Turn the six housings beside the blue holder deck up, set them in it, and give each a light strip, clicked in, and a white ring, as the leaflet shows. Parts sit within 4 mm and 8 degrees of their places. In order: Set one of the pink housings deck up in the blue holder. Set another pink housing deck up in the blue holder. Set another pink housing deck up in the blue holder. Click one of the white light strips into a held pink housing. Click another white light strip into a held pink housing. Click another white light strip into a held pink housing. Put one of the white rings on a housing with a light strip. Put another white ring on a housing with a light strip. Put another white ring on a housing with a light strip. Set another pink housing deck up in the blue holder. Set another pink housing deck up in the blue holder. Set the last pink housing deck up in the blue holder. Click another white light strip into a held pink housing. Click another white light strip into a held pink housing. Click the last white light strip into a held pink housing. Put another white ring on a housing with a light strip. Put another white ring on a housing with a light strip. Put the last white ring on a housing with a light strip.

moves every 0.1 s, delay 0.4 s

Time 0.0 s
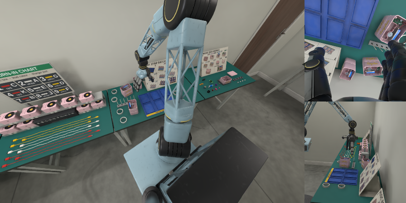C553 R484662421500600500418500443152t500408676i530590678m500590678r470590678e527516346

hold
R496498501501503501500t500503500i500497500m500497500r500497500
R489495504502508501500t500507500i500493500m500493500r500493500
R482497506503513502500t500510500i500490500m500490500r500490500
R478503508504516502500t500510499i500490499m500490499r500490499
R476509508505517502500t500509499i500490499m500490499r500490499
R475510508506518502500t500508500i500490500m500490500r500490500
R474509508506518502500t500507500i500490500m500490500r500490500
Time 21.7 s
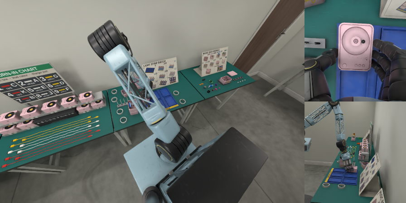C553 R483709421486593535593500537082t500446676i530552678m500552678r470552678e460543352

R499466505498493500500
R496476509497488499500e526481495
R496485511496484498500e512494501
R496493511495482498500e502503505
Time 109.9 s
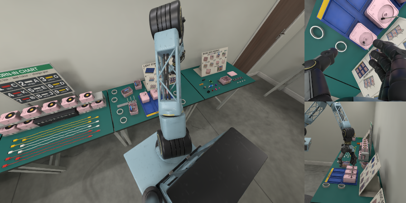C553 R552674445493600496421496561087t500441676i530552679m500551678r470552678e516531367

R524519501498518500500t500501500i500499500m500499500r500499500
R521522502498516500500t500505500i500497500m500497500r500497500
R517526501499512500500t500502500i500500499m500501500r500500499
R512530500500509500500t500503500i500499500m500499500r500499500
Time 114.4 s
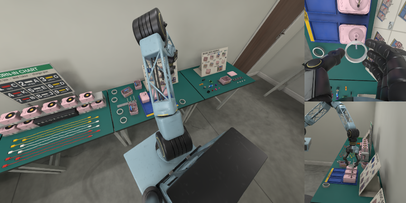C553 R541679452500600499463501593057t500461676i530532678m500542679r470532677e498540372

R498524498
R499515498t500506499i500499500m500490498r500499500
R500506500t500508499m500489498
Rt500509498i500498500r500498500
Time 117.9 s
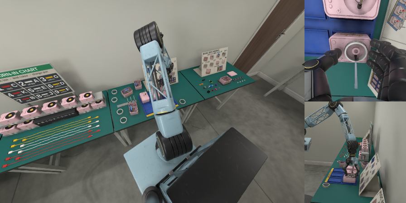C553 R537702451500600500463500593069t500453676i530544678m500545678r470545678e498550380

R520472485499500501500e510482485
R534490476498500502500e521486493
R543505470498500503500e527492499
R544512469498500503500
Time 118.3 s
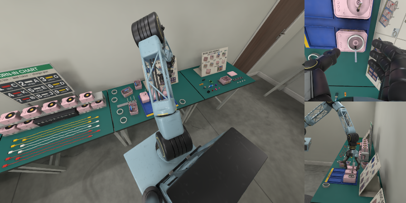C553 R538684451500600501463499593077t500449676i530550678m500549679r470550678e497540371

R543517468
R542520469499500502500
R541523470499500503500
R540526471
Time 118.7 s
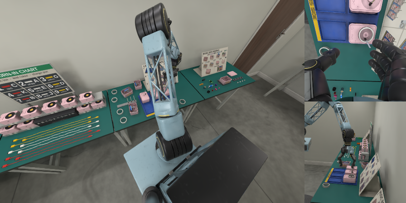C553 R552678440497600499463500593079t500448676i530550678m500550678r470550678e507533367

R540530471499501502500e532512514
R537533473499500502500
R531533477499500502500
R523530483
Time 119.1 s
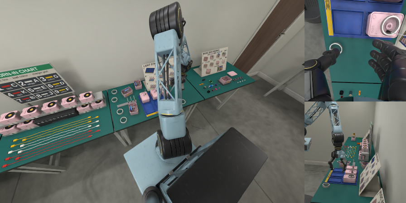C553 R569686427493600497462500593079t500448676i530550678m500550678r470550678e522534370

R512518491
R503507497
hold
hold
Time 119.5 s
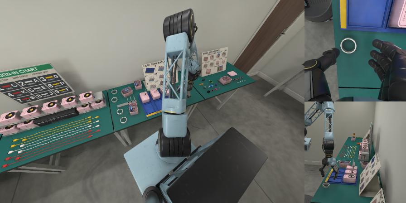C553 R583700416490599496463500593079t500448676i530550678m500550678r470550678e535541376

hold
hold
R500508498
R499518496t500502500i500498500m500498500r500498500
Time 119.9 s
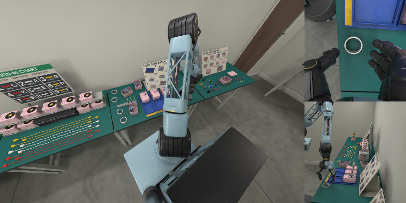C553 R585703415490599496463500593079t500448676i530550678m500550678r470550678e536542377

R499525496t500505500i500495500m500495500r500495500
R498526497t500509500i500491500m500491500r500491500
R500520498t500511500i500489500m500489500r500489500e505513510
R500513499t500507500i500494500m500495500r500494500
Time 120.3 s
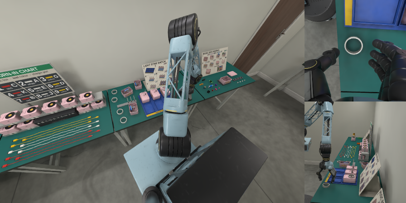C553 R585707414490599496463500593079t500448676i530550678m500550678r470550678e537544378

Ri500498500m500498499r500498499
R499502500t500501500i500499500m500498500r500498500
Ri500496500m500495500r500495500
Rt500503500i500499500m500498500r500499500
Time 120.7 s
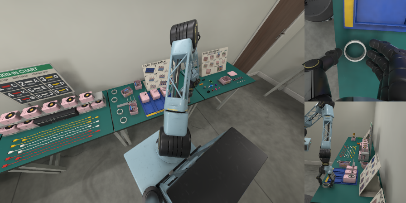C553 R585716413490599496463500593060t500457676i530540678m500540679r470540678e540549382

R500500499t500507499i500498500m500498500r500498500
Rt500510498i500497499m500496499r500498499
Rr500497499
Rt500509498i500496499m500492498r500495499
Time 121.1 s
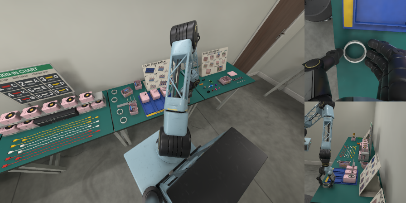C553 R585716414490599496463500593059t500457676i530538678m500539679r470538678e540549382

R498497501
R485486506m500490498
R471472511500501499500t500507499i500498500
R461465514r500499500
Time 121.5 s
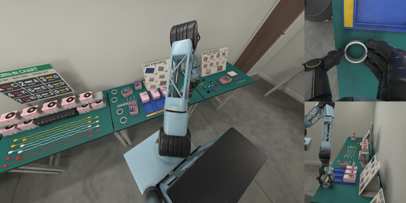C553 R585716413490599496463500593057t500461675i530535677m500541678r470536677e540549382

R458465515500500498500
R458467516
R456468517501500498500e459483481
R456469517e460485481
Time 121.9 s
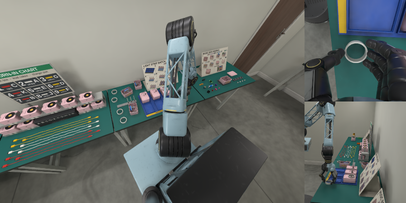C553 R575707417491600497464500593057t500461675i530533677m500541678r470533677e530542378

R455471517500500499500
R455473517500500498500
R454474517
R452475517501499498500
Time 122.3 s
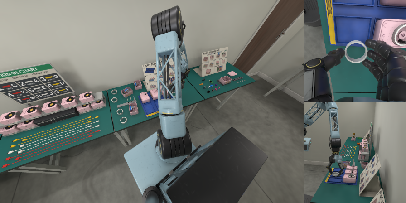C553 R557693424494600498464500593057t500461675i530533677m500541678r470533677e513535370

R452477518
R451479519501500499500e469499486
R452482518500500498500
R455489516500500498500
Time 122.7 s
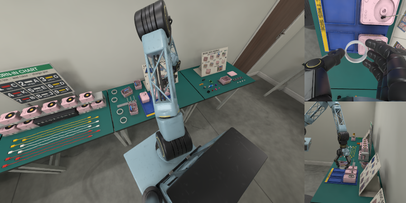C553 R541683431496600498464500593057t500461675i530533677m500541678r470533677e503531364

R463498513
R476513508
R485525504501500500500
R493534500
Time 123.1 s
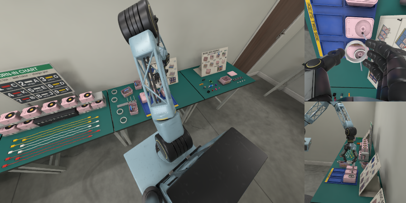C553 R518674439499600499463500593057t500461675i530533677m500541678r470533677e487531357

R496537499
R499537498e496519518
R498535498e496518516
R498526498t500508499m500489498r500499500
